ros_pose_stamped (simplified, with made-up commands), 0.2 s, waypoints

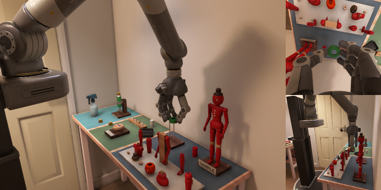R 523 -245 891, 0 0 -100, 7 100 0, 34, tips 0 -28 175, 30 24 177, 0 29 178, -30 24 177. Base. Camera -157 -782 1243, 66 70 -28, 72 -69 -5
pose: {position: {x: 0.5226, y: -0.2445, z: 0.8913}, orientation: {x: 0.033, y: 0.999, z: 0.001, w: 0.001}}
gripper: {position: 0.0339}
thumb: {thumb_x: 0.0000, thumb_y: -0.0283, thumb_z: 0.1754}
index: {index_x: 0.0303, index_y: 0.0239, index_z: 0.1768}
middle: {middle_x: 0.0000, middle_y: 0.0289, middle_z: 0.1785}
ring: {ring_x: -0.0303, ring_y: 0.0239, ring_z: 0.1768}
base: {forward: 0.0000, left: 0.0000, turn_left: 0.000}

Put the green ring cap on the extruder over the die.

pose: {position: {x: 0.5554, y: -0.1095, z: 0.9313}, orientation: {x: -0.100, y: 0.995, z: 0.007, w: 0.000}}
gripper: {position: 0.0193}
thumb: {thumb_x: 0.0000, thumb_y: -0.0236, thumb_z: 0.1736}
index: {index_x: 0.0303, index_y: 0.0243, index_z: 0.1770}
middle: {middle_x: 0.0000, middle_y: 0.0213, middle_z: 0.1764}
ring: {ring_x: -0.0303, ring_y: 0.0244, ring_z: 0.1771}
base: {forward: 0.0005, left: 0.0000, turn_left: 0.001}
